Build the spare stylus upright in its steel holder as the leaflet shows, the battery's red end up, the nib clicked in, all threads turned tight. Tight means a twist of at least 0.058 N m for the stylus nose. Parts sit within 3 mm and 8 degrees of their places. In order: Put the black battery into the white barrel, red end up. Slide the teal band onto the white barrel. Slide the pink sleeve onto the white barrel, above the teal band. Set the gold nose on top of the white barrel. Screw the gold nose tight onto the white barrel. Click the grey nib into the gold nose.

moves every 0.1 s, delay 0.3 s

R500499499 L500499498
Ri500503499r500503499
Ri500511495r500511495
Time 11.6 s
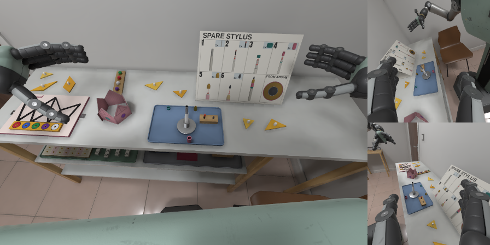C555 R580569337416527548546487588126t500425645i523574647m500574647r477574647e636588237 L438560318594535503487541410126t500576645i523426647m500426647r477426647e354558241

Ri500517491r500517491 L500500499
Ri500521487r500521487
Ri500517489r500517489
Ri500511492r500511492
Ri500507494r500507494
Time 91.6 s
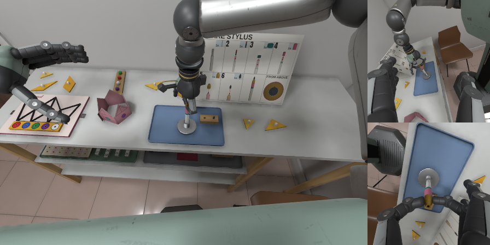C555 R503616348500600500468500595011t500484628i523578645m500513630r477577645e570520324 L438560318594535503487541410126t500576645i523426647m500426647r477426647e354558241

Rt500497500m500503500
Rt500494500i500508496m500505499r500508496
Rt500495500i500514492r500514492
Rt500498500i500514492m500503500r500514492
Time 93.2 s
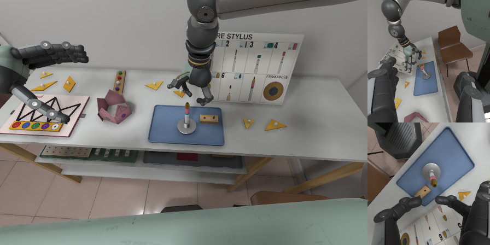C555 R510606349498600498421500561024t500478629i523601631m500520630r477602629e576511319 L438560318594535503487541410126t500576645i523426647m500426647r477426647e354558241

R515505501498454500500e492493498
R514506501498453500500e490492498
R513507501498454499500e489494499
R513507502499454499500e492501502
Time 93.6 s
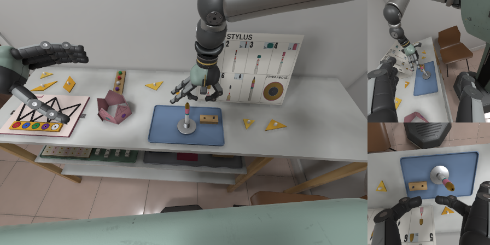C555 R516609351500600493400500497024t500478629i523601631m500520630r477602629e576509318 L438560318594535503487541410126t500576645i523426647m500426647r477426647e354558241

R512507501499453499500e496506504
R512508501499454498500e496505504
R512509501499454498500e496505504
R511509501500454498500e498505503
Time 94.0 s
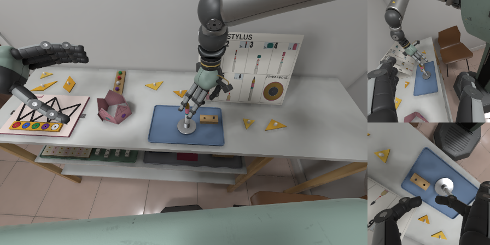C555 R522612352507599492426499433024t500478629i523601631m500520630r477602629e573507317 L438560318594535503487541410126t500576645i523426647m500426647r477426647e354558241

R510510500500455498500e502506502
R510511501501455497500e503506502
R510511501501455498500e506508503
R509512501501454498500e511508502
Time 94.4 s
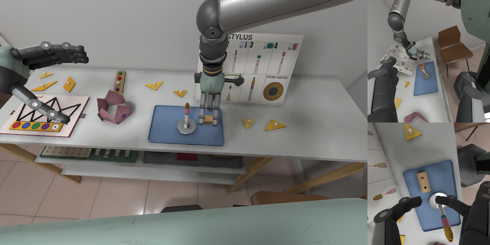C555 R527616353514599497487499401024t500478629i523601631m500520630r477602629e573509318 L438560318594535503487541410126t500576645i523426647m500426647r477426647e354558241

R508513500502454498500e512507501
R507514500503454498500e517511501
R506514500503454499500e521513500
R505516500502454499500e527523501
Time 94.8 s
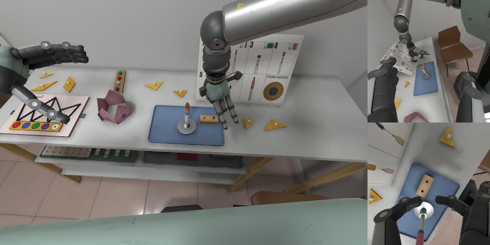C555 R531621354516598508553499415024t500478629i523601630m500520630r477602629e576511319 L438560318594535503487541410126t500576645i523426647m500426647r477426647e354558241

R505517500503455499500e532529500
R505519500503456500500e533528497
R503519500503462500500e528525496
R501514500502477500500e516517498
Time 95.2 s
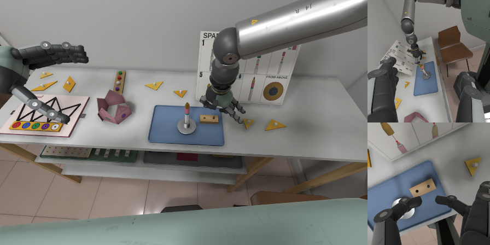C555 R533629355507598521597498477024t500478629i523601630m500520630r477602629e589521319 L438560318594535503487541410126t500576645i523426647m500426647r477426647e354558241

R501508499
hold
hold
hold
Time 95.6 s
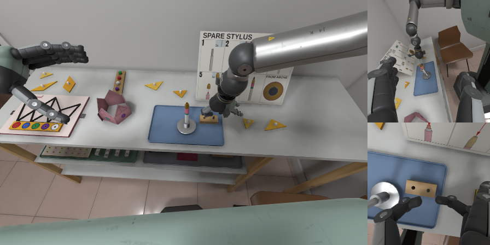C555 R533636355497597524598498521024t500478629i523601630m500520630r477602629e596528318 L438560318594535503487541410126t500576645i523426647m500426647r477426647e354558241

hold
hold
R500504503
R500510506
R500513505
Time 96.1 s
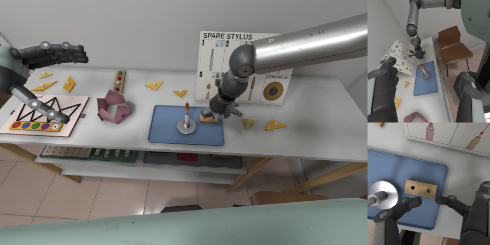C555 R533636355497597524598498521024t500478629i523601630m500520630r477602629e596528318 L438560318594535503487541410126t500576645i523426647m500426647r477426647e354558241

R501513502t500502500m500499501
R501511499t500502499i500501499m500498499
R501508499t500504498i500499501m500494497r500497502
R501504499t500500499i500501499m500499500r500500499
